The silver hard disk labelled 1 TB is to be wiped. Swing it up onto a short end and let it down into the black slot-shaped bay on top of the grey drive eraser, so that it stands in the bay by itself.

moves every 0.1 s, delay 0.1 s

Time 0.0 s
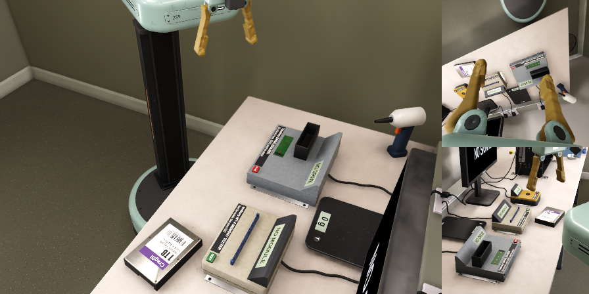C542 R503597432500600500590500543100e483512470

hold
R500502500
R500506500e500506500
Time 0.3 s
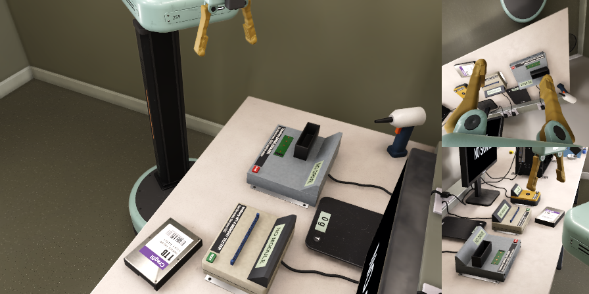C542 R503597432500600500590500543100e483512470

R500512500e500513501
R500518500e500519501
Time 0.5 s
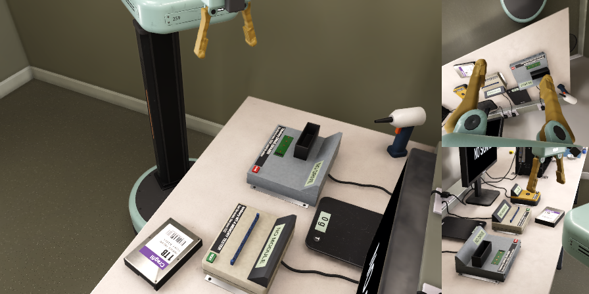C542 R503599432500600500590500543100e483512470

R500523500e500522499
R500526500e501523498
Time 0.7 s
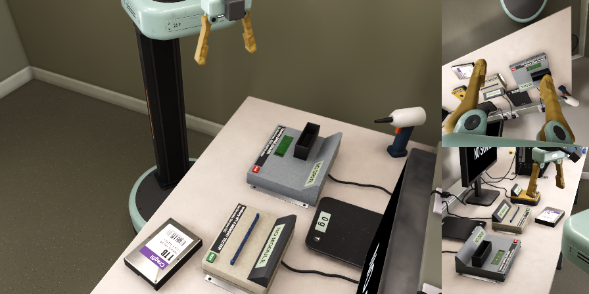C542 R503604432500600500590500543100e483516470

R500525500e501522498
R500523500e500521499
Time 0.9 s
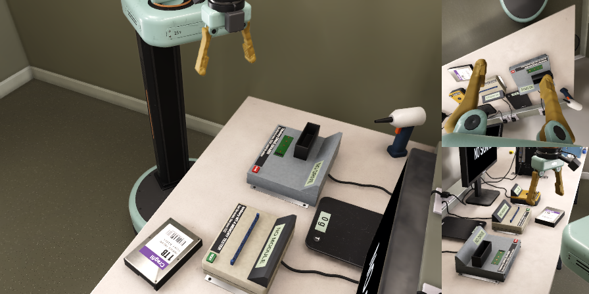C542 R503610432500600500590500543100e483521470

R500521500e500521500
R500519500e499521501
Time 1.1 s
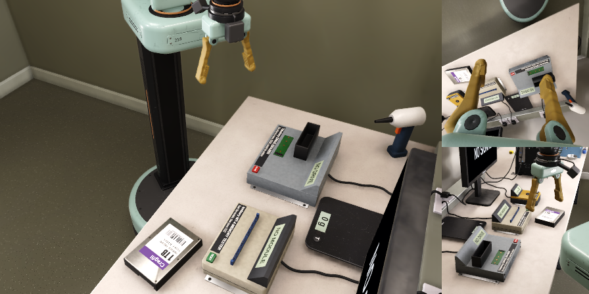C542 R503615432500600500590500543100e483526469

R500521500e500521500
R499520500e500520500
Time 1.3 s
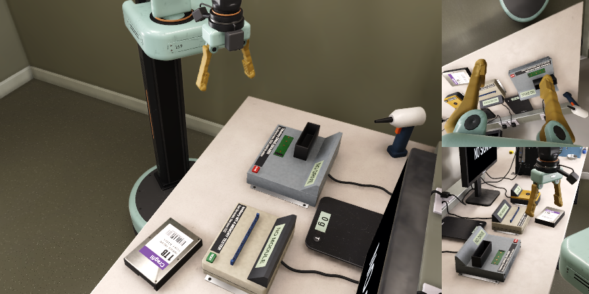C542 R503619432500600500590500543100e483531469

R499520500e500520500
R500519500e500520500
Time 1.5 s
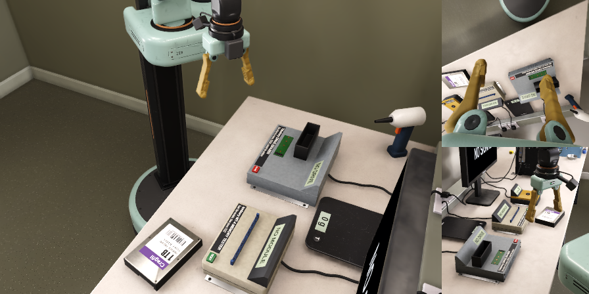C542 R503623432500600500590500543100e483535469

R500519500e500520500
R500519500e500520500
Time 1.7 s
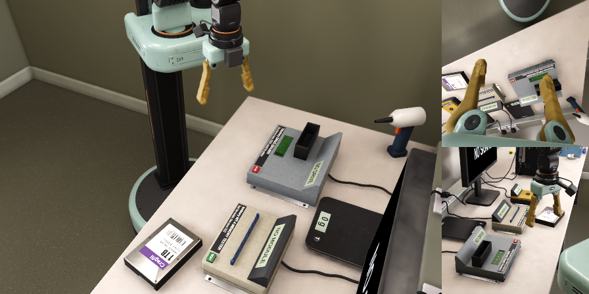C542 R503627432500600500590500543100e483539469

R500520500e500520500
R500520500e500520500
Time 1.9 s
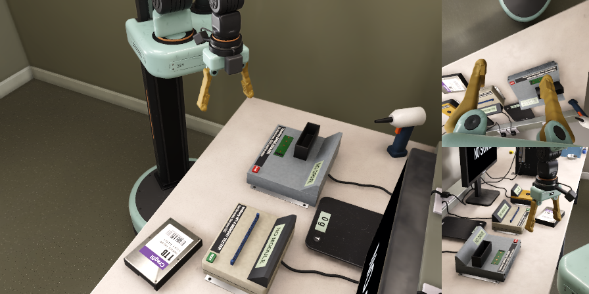C542 R503632432500600500590500543100e483544469

R500518500e499520501
R500514500e498519503
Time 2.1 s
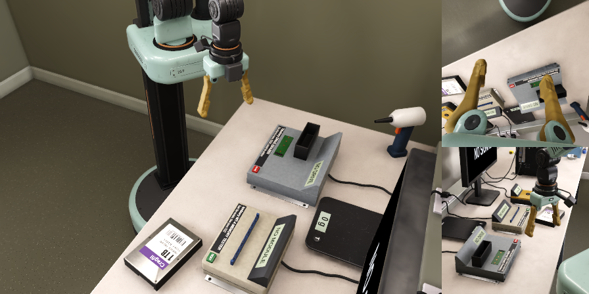C542 R503636432500600500590500543100e483548469

R500508500e499512502
hold
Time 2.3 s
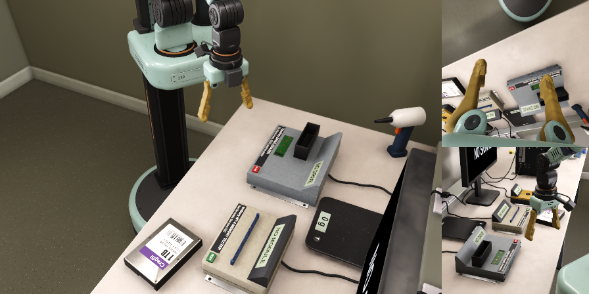C542 R503639432500600500590500543100e483552470

hold
R497500492498504500500
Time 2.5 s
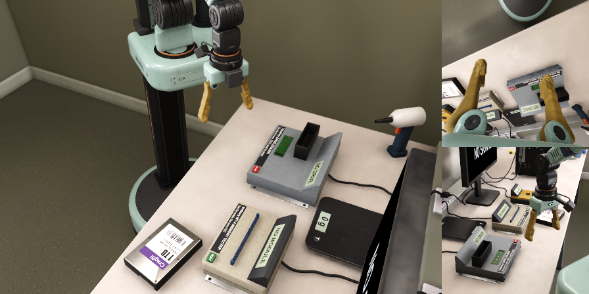C542 R503639432500600500590500543100e483553470

R494500482496508501500
R491501473493512502500
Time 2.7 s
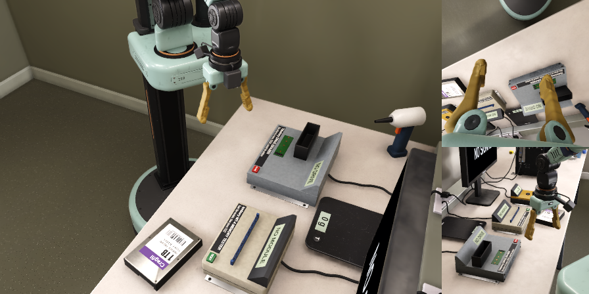C542 R503639430500600498592501539100e483553470

R489501468491514502500
R487500465490515502500
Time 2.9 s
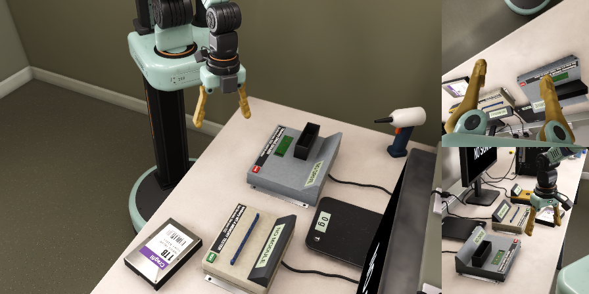C542 R501639424498600493595504531100e483554468

R487500464490516502500
R487500464490517501500
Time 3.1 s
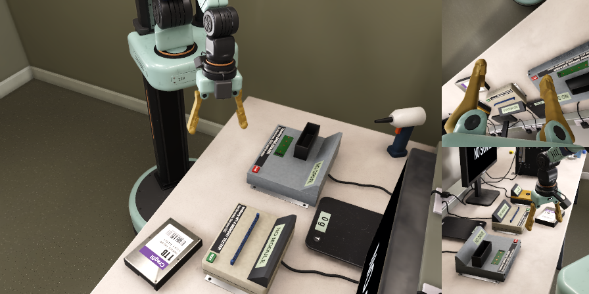C542 R498639416495599487598507519100e483555466

R487500464490516501500
R486500464490516502500
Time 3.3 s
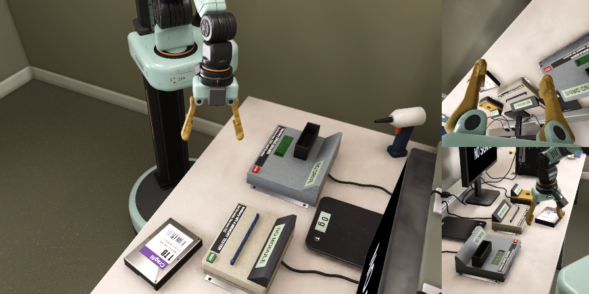C542 R495639409493598481599509506100e483557463

R486501464489516502500
R486501465489516502500
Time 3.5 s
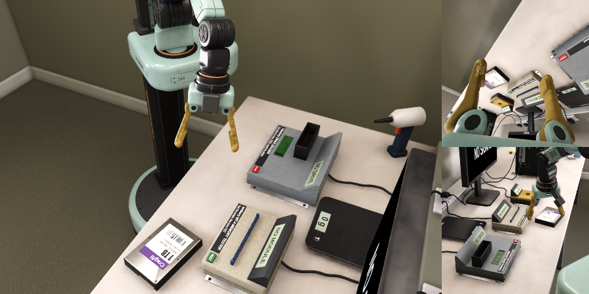C542 R492639401489596476599510494100e483559459

R486500466489516502500
R485500467489516502500
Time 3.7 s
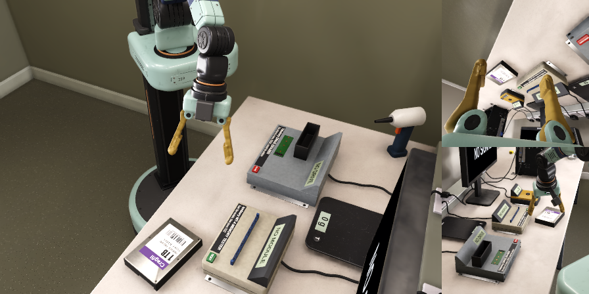C542 R489639394484594470598510481100e483562456

R485500468489516501500
R485501469489516501500
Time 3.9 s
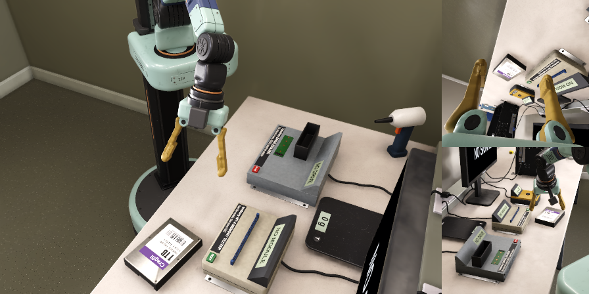C542 R486639387479592465595510469100e484565453

R486504469489516501500
R488509469489516502500
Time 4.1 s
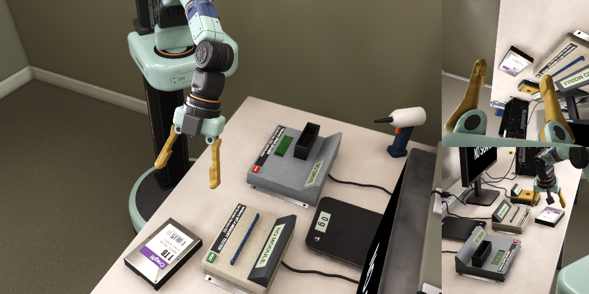C542 R483640380474589462590508457100e484569450

R491515469488515502500
R494524474489513502500
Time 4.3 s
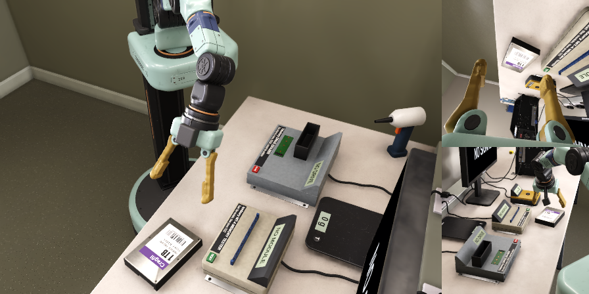C542 R480642374469585458584505447100e485575446

R497530480491510501500
R499527488
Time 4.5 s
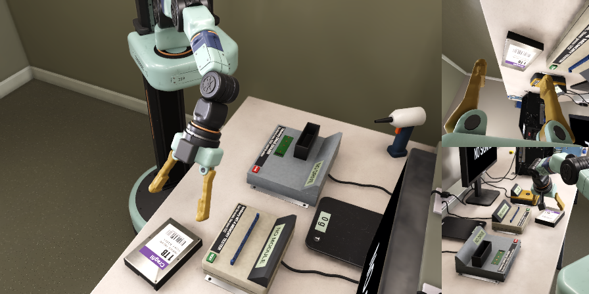C542 R479648369464582456579502439100e486583443

R500520495498501500500
R500511499499500500500
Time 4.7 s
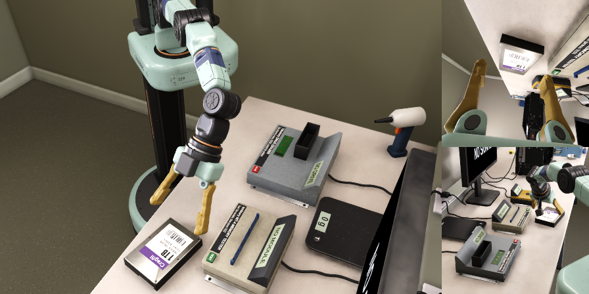C542 R479653367462581454577500437100e487590441

hold
hold
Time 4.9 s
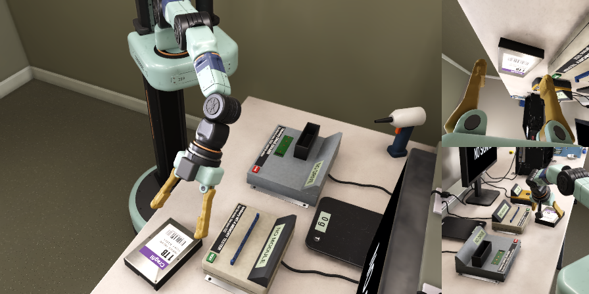C542 R479655367462580454577500437100e487592440

hold
R501504500
R502508500499500501500
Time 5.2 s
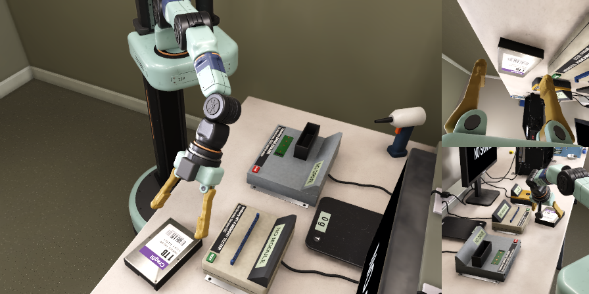C542 R479655367462580454577500437100e487592440

R502513499
R501516499499500501500
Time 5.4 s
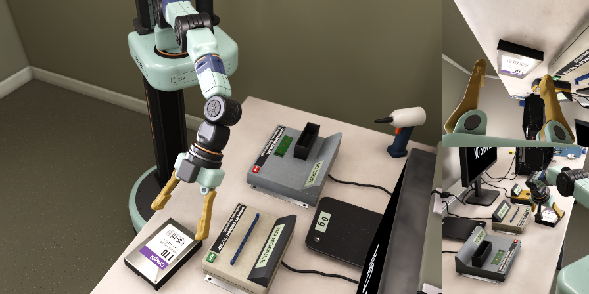C542 R479657367462580453577500437100e487593440

R500518498
R498517497
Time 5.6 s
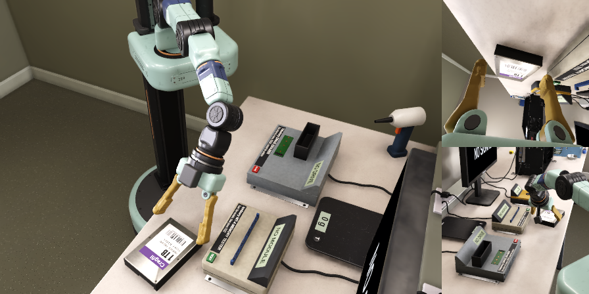C542 R479660367461579453577500437100e488596440

R497515497
R498511498
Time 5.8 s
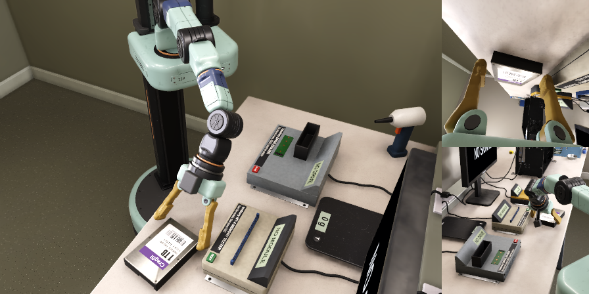C542 R479664366461579453577500437100e488600440

R499506499
R500502500
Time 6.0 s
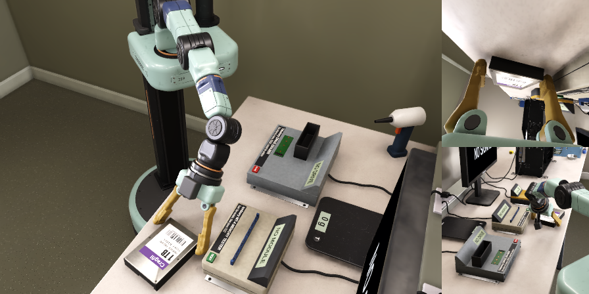C542 R479666366461579453577500437100e487603439

hold
hold
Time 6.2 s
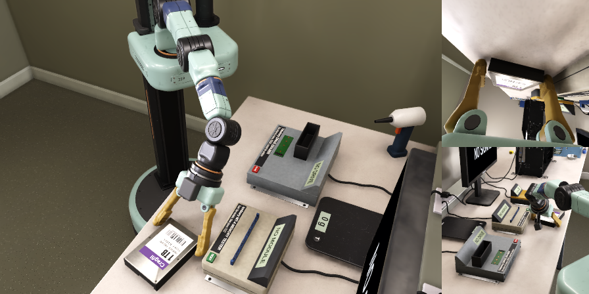C542 R479667366461579453577500437100e487604439

hold
R500500500500500500460
R500500500500500500460
R500500500500500500460
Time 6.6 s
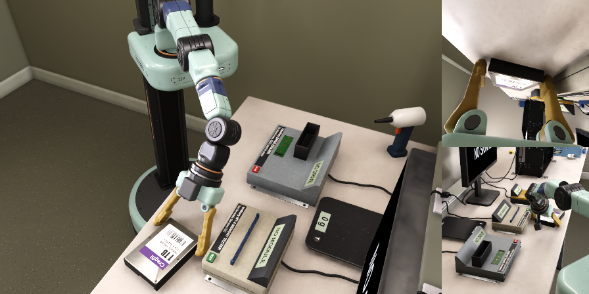C542 R479667366461579453577500437100e487604439

hold
R500500500500500500460
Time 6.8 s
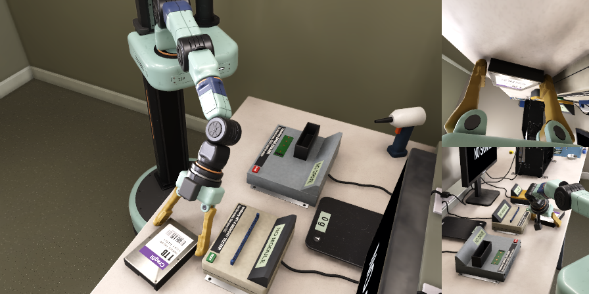C542 R479667366461579453577500437094e487604439

R500500500500500500490
R500495500500500500490
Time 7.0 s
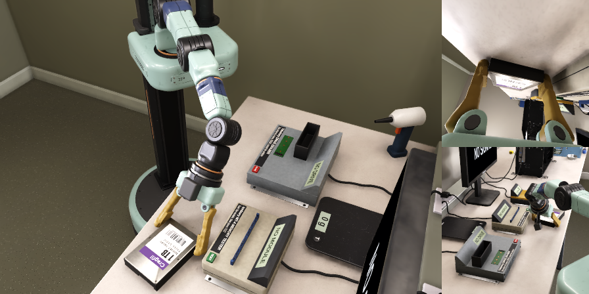C542 R479667366461579453577500437093e487604439

R500487500500501500490
R501473501500501498500
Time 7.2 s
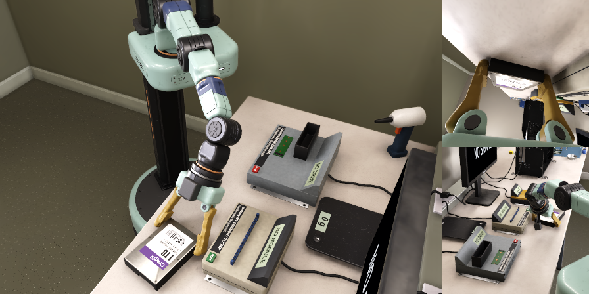C542 R479667366461579453577500437093e487603439

R502458504500502495500
R507450508499503491500
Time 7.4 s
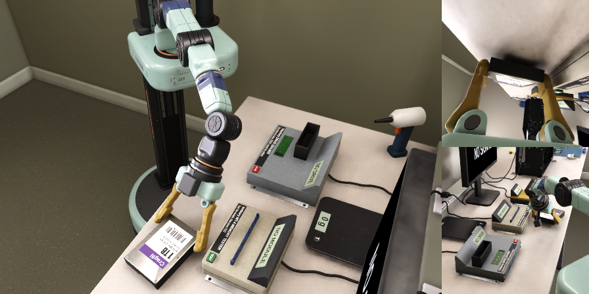C542 R479662366462580454577500436093e487599440

R514450511499503489500
R524454514499503486500
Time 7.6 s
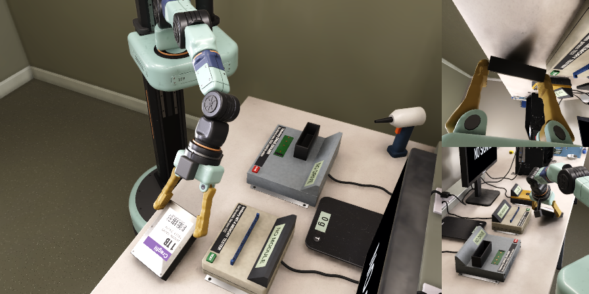C542 R480652367466582454575494434092e486588441

R533460515498503484500
R538469517498504483500
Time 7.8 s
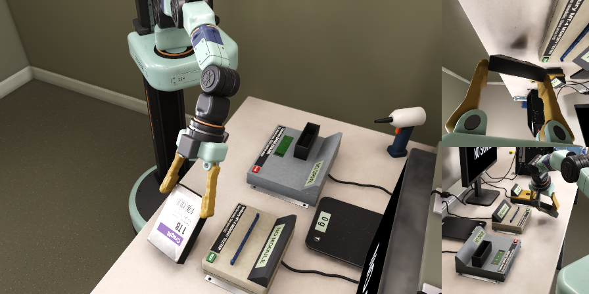C542 R485642370474585454573487433092e486579444

R539478519500504482500
R536486520502505482500
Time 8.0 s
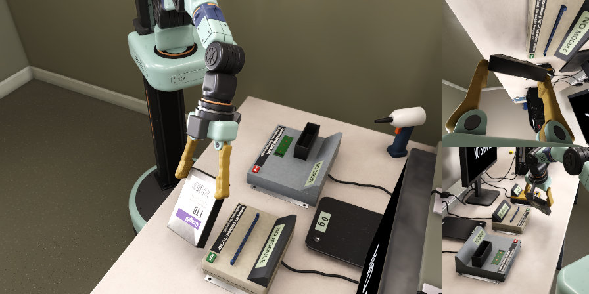C542 R493635373483587454569477431092e486573448

R530491521503507483500
R524494523504508483500
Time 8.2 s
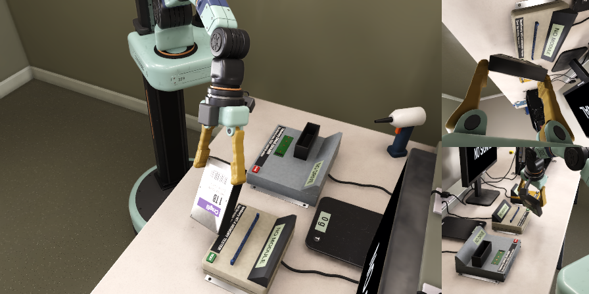C542 R501632378493589455563469428092e487569451

R519495524505509484500
R514495525505509484500
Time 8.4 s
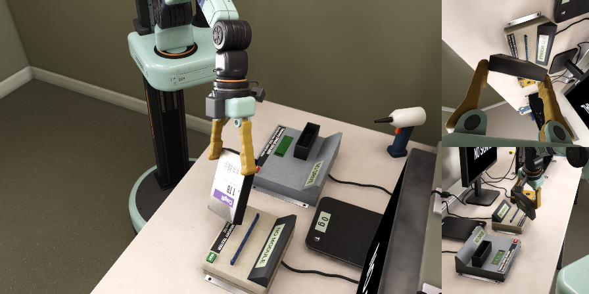C542 R506631382501591458554464424092e486566453

R512495526504510484500
R511495526504510484500
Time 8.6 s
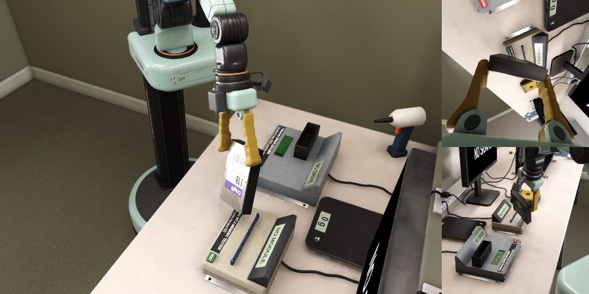C542 R509630388509592461545462419092e485563456

R511494527504509484500
R514493527503508483500
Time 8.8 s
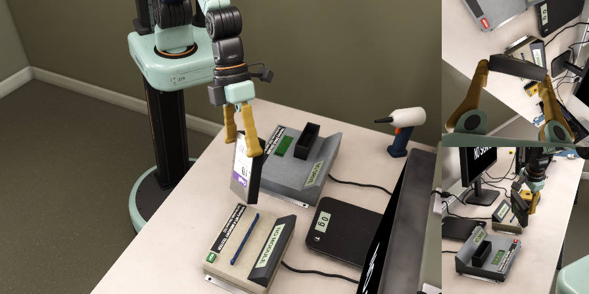C542 R512630393517591463534459415092e484559460

R517493527502508482500
R519493527502508483500
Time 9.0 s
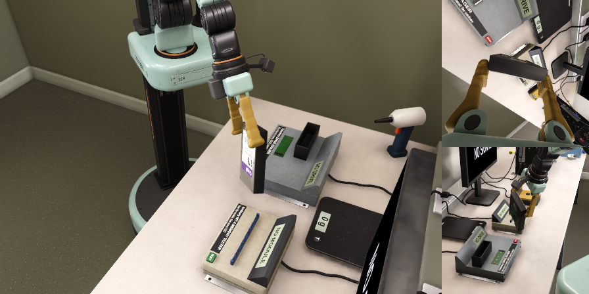C542 R514628399526589463523457413092e482556464

R521492526502508483500
R523492525503508483500
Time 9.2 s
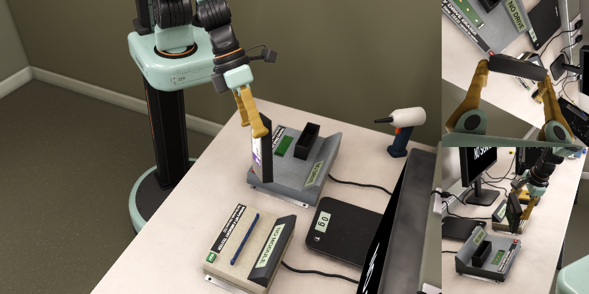C542 R518627405535586463513456411092e480553469

R524492525503509483500
R525491524504510484500
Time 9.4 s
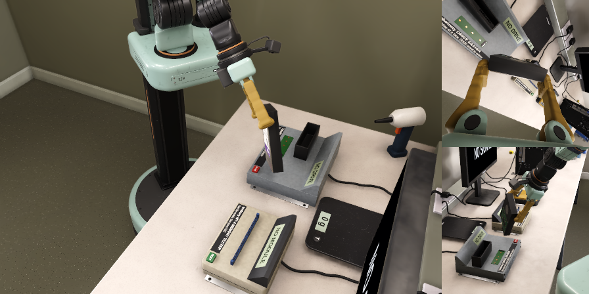C542 R523626410543582462502457410092e480551472

R525491524505510484500
R525490523506509485500
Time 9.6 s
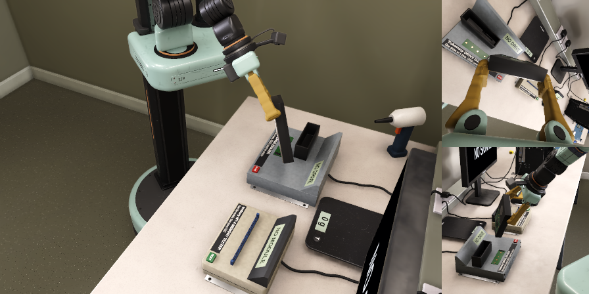C542 R529624415549577460490459409092e480550476

R525488522506509485500
R526486521506510485500
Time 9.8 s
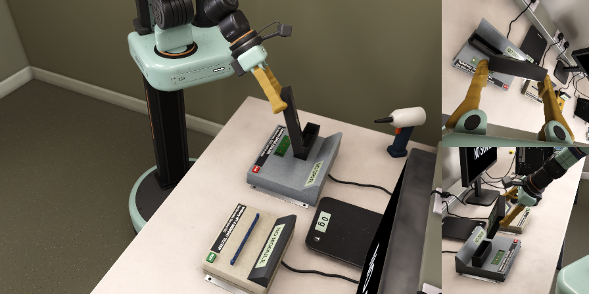C542 R534622420555573460479465409092e479549479

R526485520507510484500
R527489518507508485500
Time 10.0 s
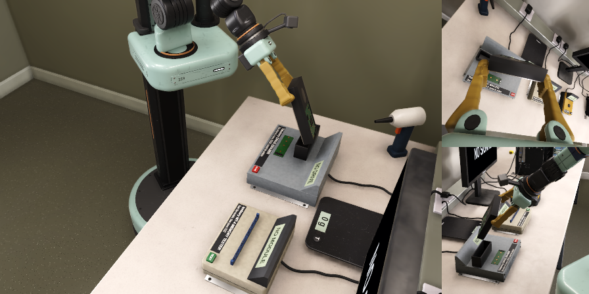C542 R540620424559569458469472409092e479549481

R528497513506506488500
R524505508505505491500
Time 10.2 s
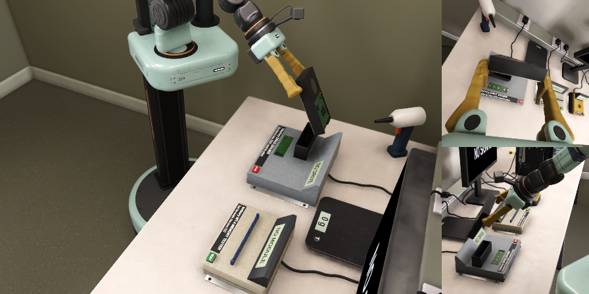C542 R546617428564564458460480410092e480549482

R515510502
R507509499
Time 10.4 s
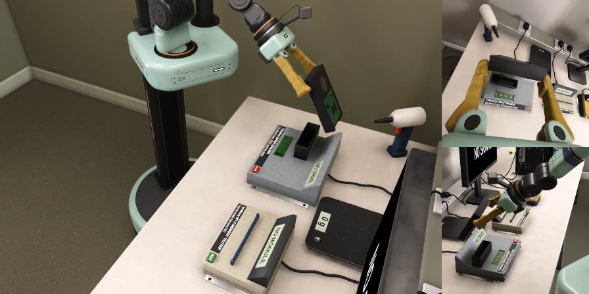C542 R551619430566562458456487411092e483549481

R502504499500500499500
R500500500
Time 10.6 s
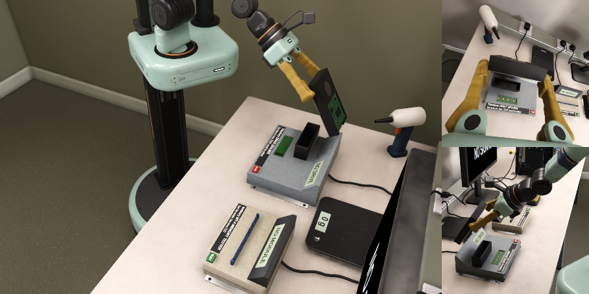C542 R553621429566562457455487412092e485550479

hold
hold
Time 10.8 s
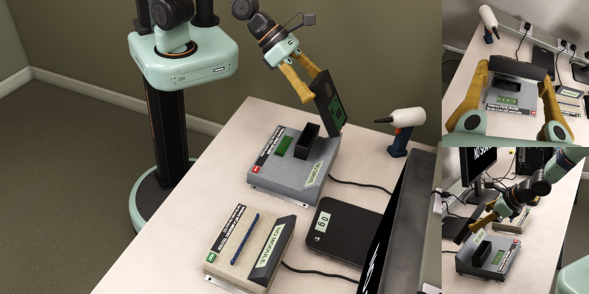C542 R553622429566561458455488412092e486551479

R497500498502499499500
R493502496506498500500
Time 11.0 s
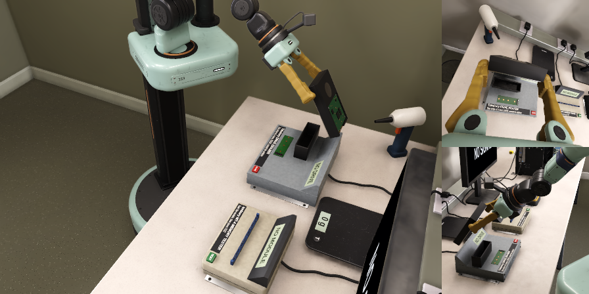C542 R553622429567562458455488411092e486551479

R491503495508497502500
R492501494507498503500
